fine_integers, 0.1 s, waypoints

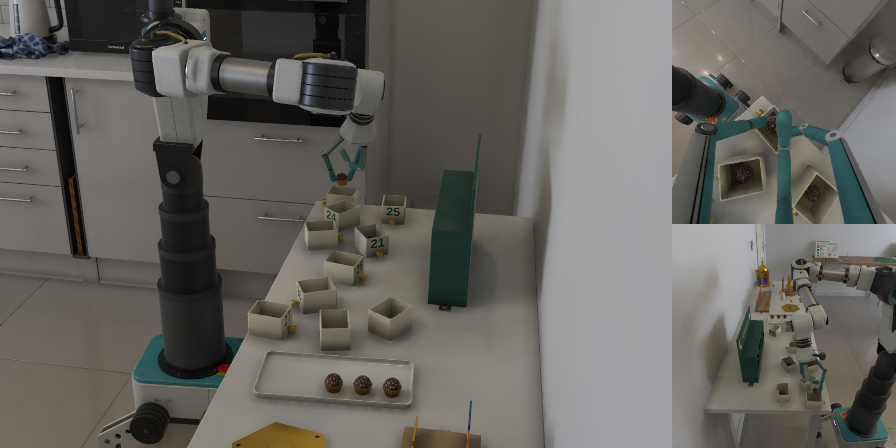R 395 113 82, -17 38 -91, 98 19 -10, 41, tips 0 -35 200, 2 2 198, 37 -21 137. Base. Camera 552 -1852 879, -9 90 -42, 100 10 0
39461,11253,8175,-17639,-21045,-2595,4087,0,-3508,19991,246,209,19769,3665,-2091,13692,0,0,0

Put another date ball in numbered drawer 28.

39620,11077,3799,-17640,-21049,-2605,3838,0,-2815,19883,9,-707,19508,3669,-2100,13698,-3,8,0
